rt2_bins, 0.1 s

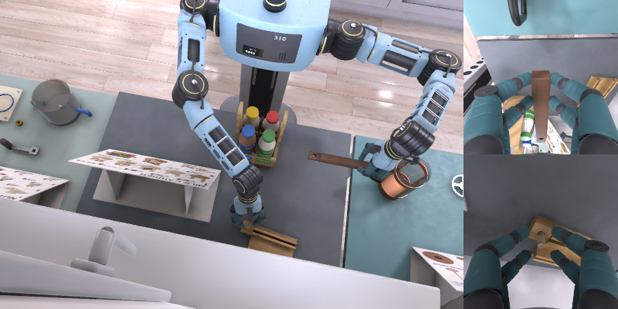R 609 53 68, 28 11 -95, -34 94 0, 28, tips 19 -22 131, 19 22 131, -19 22 131, -19 -22 131. L 409 371 234, 0 -19 -98, 100 -1 0, 18, tips 18 17 130, 19 -17 129, -19 -16 130, -19 17 130. Base. Camera 881 44 1286, -37 -7 -93, -21 98 1

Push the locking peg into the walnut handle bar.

0 128 128 124 128 128 128 214 128 131 127 128 122 126 128 122 126 128 134 126 128 128 128 128 128 128 249 128 128 128 128 128 128 128 128 128 128 128 128 128 128 128
